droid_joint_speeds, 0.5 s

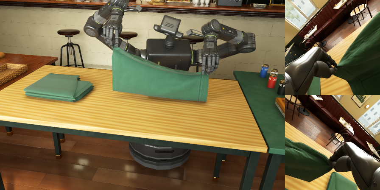R joints 8 129 60 92 99 -87 46, 549 -322 1057, 15 -3 -99, 96 -23 15, 0, tips 12 44 124, 21 46 124, 1 52 128, -12 47 121, -28 49 109. L joints 149 35 -88 96 85 -79 51, 622 97 953, 14 -3 -99, -96 23 -15, 0, tips 15 -37 125, 22 -53 126, 1 -50 127, -12 -47 122, -28 -49 109. Torso joints 40. Base. Camera 1720 -263 1339, -91 6 -42, 5 100 2

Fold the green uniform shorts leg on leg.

[0.14, -0.06, 0.02, 0.15, 0.04, -0.10, 0.08, 1.00, 0.000, 0.000, 0.000, 0.000, 0.000, 0.000, 0.000, 0.000, 0.000, 0.000, 0.000, 0.000, 0.000, 0.000, 0.000, 0.04, 0.07, 0.03, 0.14, 0.02, -0.04, 0.06, 1.00, 0.000, 0.000, 0.000, 0.000, 0.000, 0.000, 0.000, 0.000, 0.000, 0.000, 0.000, 0.000, 0.000, 0.000, 0.000, -0.001, 0.000, 0.000, 0.000]
